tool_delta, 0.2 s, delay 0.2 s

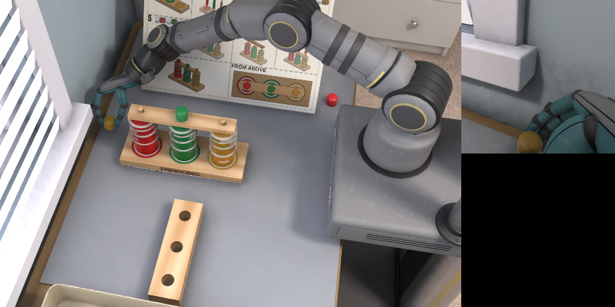R -253 1032 790, -13 79 -60, -98 0 21, 20, tips 12 22 104, 20 54 105, 5 54 106. Base. Camera 1848, 1 83 56, 100 -2 0

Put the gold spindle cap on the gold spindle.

R514449391511500487485t501513496i499495498m500493497 B500500500
